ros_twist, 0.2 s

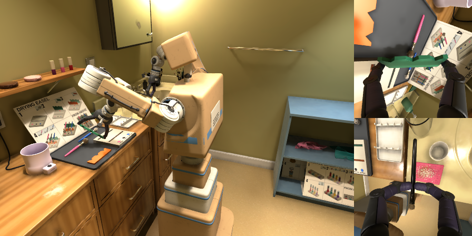R 391 -257 148, 18 25 -95, 4 -97 -25, 3, tips 0 -10 130, 0 10 130. L 471 219 112, 69 3 -73, 66 40 64, 126, tips 0 72 146, 0 -72 147. Base. Camera -317 1038 640, 34 -85 -41, -93 -36 -1

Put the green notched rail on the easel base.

right_twist: {linear: {x: 0.000, y: -0.002, z: 0.000}, angular: {x: 0.00, y: 0.00, z: 0.00}}
right_gripper: {position: 0.000}
right_thumb: {thumb_x: 0.000, thumb_y: 0.000, thumb_z: 0.000}
right_index: {index_x: 0.000, index_y: 0.000, index_z: 0.000}
left_twist: {linear: {x: 0.021, y: -0.084, z: -0.001}, angular: {x: 1.00, y: -0.01, z: -1.01}}
left_gripper: {position: 0.112}
left_thumb: {thumb_x: 0.000, thumb_y: 0.000, thumb_z: 0.000}
left_index: {index_x: 0.000, index_y: 0.000, index_z: 0.000}
cmd_vel: {linear: {x: 0.000, y: 0.000}, angular: {z: 0.00}}
